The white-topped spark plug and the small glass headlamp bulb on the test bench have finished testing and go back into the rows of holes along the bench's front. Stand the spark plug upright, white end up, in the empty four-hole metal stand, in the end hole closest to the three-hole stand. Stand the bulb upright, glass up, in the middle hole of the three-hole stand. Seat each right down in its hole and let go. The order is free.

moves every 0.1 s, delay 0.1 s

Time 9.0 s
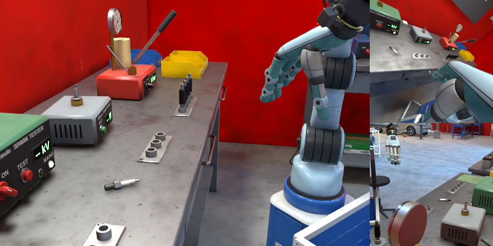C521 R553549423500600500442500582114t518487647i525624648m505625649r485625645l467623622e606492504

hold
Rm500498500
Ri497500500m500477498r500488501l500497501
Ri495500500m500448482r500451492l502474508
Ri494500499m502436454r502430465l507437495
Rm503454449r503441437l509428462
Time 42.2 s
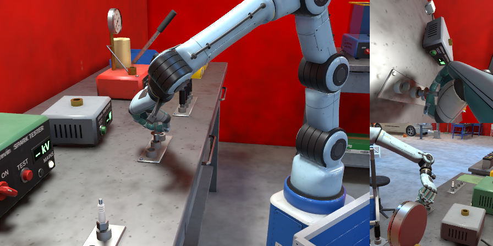C521 R480589488530582549414500552001t521541628i522566630m507553580r488549571l475548564e577499500

hold
R499502500
R500503500
R500505500
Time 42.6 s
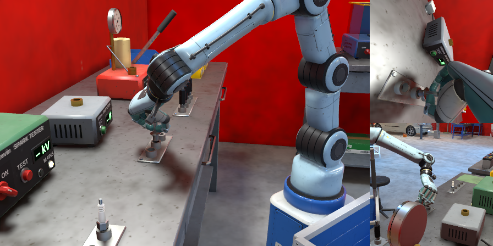C521 R480589488530582549414501552001t521541628i522566630m507553580r488549571l475548564e576499500

R501505500
R500505500
hold
R500502500
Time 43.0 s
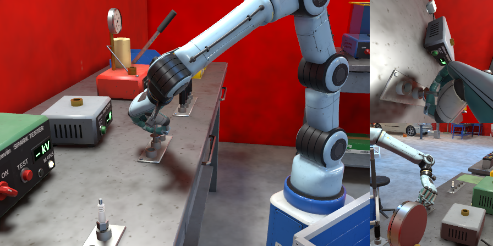C521 R480591488530582549414500552001t521541628i522566630m507553580r488549571l475548564e576499499

hold
hold
hold
R501502500
R501505501
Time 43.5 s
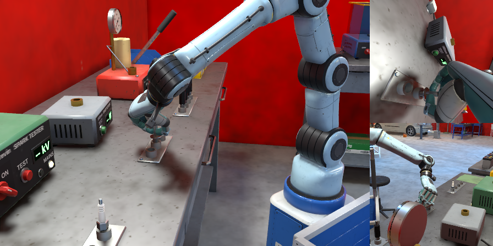C521 R480592488530582549414500552001t521541628i522566630m507553580r488549571l475548564e576500499

R501507501
R500507500
R500506500
Rt500501500
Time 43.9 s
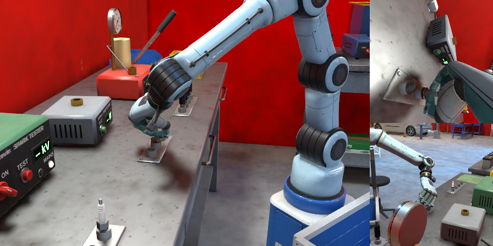C521 R480594488530582549414501552001t521541628i522566630m507553580r488549571l475548564e575500499

Ri500499500
Rt500499500i500501500
hold
Rt500499500i500501500
Rt500499500i500501500
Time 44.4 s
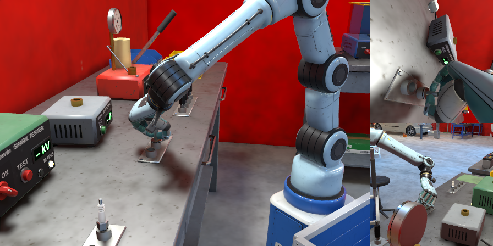C521 R480595488530582549414501552003t521539628i522567630m507553580r488549571l475548564e575500499

Rt500497500i499503500
Rt500494500i499509500m500500502r500500502l500500502
Rt499491501i498511500l500498503
Rt499495500i499508500m500500503r500500502l500499505
Rt500499500m500500503r500500502l501499503
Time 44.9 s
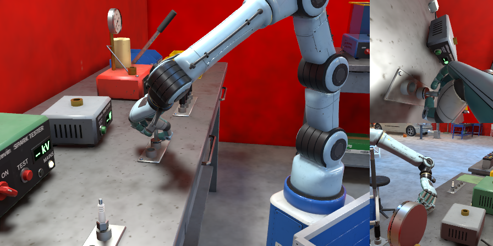C521 R480595488530582549414500552015t521532629i521577630m507553582r488549573l474547567e575500499

Rm500500504r500500502l501500502
Rt500501500m500500504r500500502l501500502
R500501500m500500505r500500502
Rm500500506r500500502l500500501
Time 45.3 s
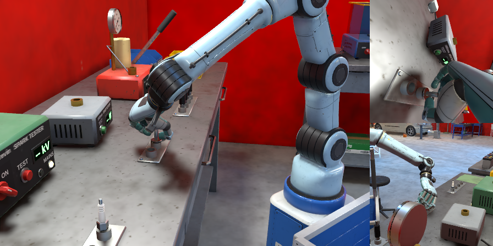C521 R480594488530582549414500552015t521532628i520579630m507552586r488549575l475546570e575500499

Rm500499503r500500502
Rr500499502
Rm500500499
hold
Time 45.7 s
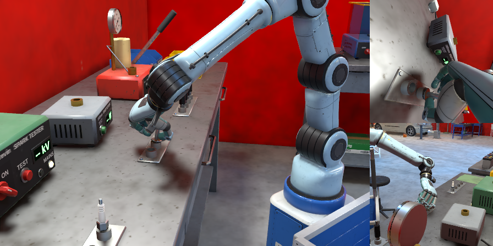C521 R480595488530582549414501552015t520533628i520579630m508552590r489548578l475546571e575500499

R500498500
R499490498
R497479495
R496469492
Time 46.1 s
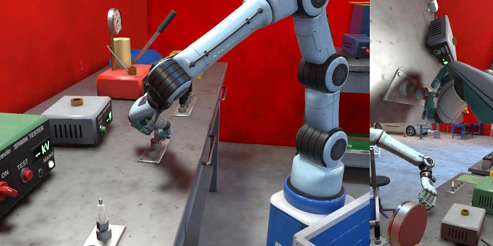C521 R480593487530582549414500552015t520533628i520579630m508552589r489548578l475546571e575500499

R496463490
R498459486
R500457481
R504458475
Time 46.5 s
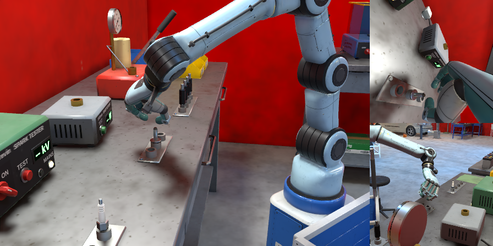C521 R478582484530582549414500552015t520533628i520579630m508552589r489548578l475546571e577499499

R506460471
R506468474
R505477480
R503487488
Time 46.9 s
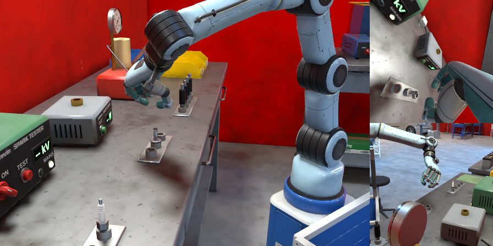C521 R480566474530582549414500551015t520533628i520579630m508552589r489548578l475546571e578499497

hold
hold
hold
hold
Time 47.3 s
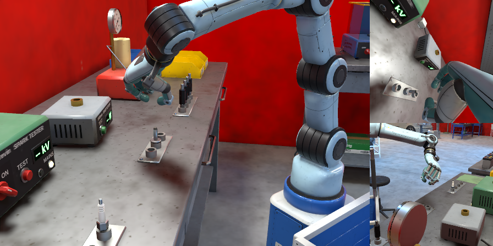C521 R481564472530582549414500552015t520533628i520579630m508552589r489548578l475546571e578499496

hold
hold
hold
hold
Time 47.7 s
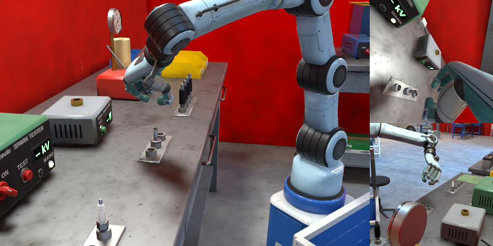C521 R481564472530582549414500552015t520533628i520579630m508552589r489548578l475546571e577499496

hold
hold
hold
hold
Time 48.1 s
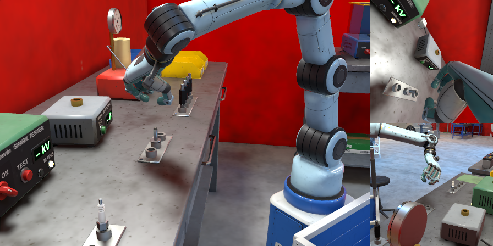C521 R481564472530582549414500552015t520533628i520579630m508552589r489548578l475546571e577499496

done
